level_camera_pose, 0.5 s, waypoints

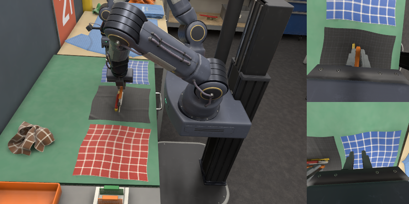R -185 590 1114, 0 100 0, -2 0 100, 21. L -101 646 936, 1 90 43, 100 -2 2, 13. Base. Camera 1443, 5 61 79, 100 -7 0
R454648529500600500498500600021 L475661484501590543600498502013 B500500500

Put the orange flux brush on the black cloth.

L475663484501590543600498501000
